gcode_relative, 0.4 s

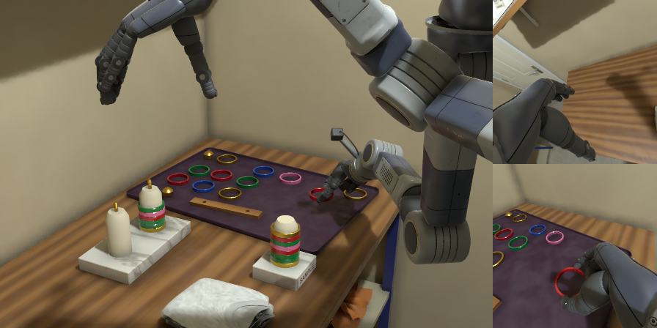R 213 -675 56, 58 -19 -79, -30 -95 0, 36, tips 15 12 124, 15 81 125, 6 45 65, -9 41 59, -22 41 53. L 513 -39 508, 0 0 -100, -100 0 0, 96, tips 15 12 123, 21 -106 124, 4 -106 125, -13 -107 122, -28 -104 102. Base. Camera 418 681 721, -1 -92 -40, -100 1 -1

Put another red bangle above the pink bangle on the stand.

T1 G91 G1 X87.5 Y28.8 Z31.6 A0.0 B-0.2 C5.7 S20.2
